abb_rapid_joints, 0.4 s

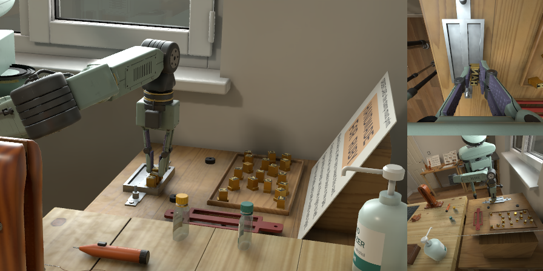R joints 68 107 -71 132 -64 92 -10, 551 17 53, -1 0 -100, 98 -22 -1, 18. Torso joints 575. Base. Camera 635 -1395 585, 1 95 -31, 100 0 4
MoveAbsJ [68.2,107.5,-70.9,132.0,-64.0,91.7,-10.0], vmax, fine, tool0;
g_MoveTo 17.7;
Set_torso [574.7];
Set_base [0.0,0.0,0.0];

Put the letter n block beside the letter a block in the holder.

MoveAbsJ [68.4,107.6,-70.5,132.6,-63.9,91.6,-9.6], vmax, fine, tool0;
g_MoveTo 13.8;
Set_base [0.0,0.1,0.0];
